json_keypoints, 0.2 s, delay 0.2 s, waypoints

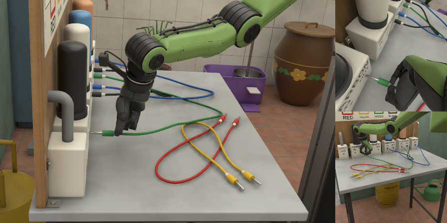R 599 -445 820, 44 7 -90, -76 -49 -41, 0, tips 18 36 106, 19 53 108, 7 45 63, -10 42 56. Base. Camera 1356 91 1317, -80 -43 -41, -51 85 9
{"arm": {"points": [545.9, -453.4, 927.5, 606.4, -440.5, 824.2, 591.1, -450.4, 816.0], "thumb": [17.6, 36.4, 106.5], "index": [19.2, 52.7, 107.9], "middle": [6.6, 44.9, 63.0], "ring": [-9.9, 42.3, 55.7]}, "base": [0.0, 0.0, 0.000]}

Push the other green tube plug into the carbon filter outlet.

{"arm": {"points": [549.2, -458.8, 927.9, 610.4, -445.2, 825.1, 594.8, -455.3, 816.5], "thumb": [19.8, 53.4, 96.0], "index": [22.2, 38.0, 97.1], "middle": [6.6, 45.0, 63.0], "ring": [-9.9, 41.9, 56.3]}}
